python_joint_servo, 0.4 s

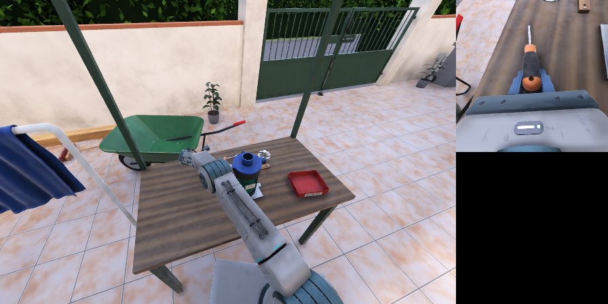R joints -39 78 3 46 -59 70 -60, 698 313 16, 49 -59 -64, -78 -63 -2, 32. Torso joints 473. Base. Head 7 42. Camera 6 160 750, 73 9 -67, 12 -99 0
arm.servo_j([-0.679, 1.368, 0.055, 0.799, -1.023, 1.229, -1.054])
arm.gripper.move(0.032)
torso.move(0.473)
base.move(0.000, 0.000, 0.000)
head.move(0.119, 0.738)

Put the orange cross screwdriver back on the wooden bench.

arm.servo_j([-0.678, 1.369, 0.056, 0.802, -1.023, 1.223, -1.057])
arm.gripper.move(0.058)
head.move(0.116, 0.738)
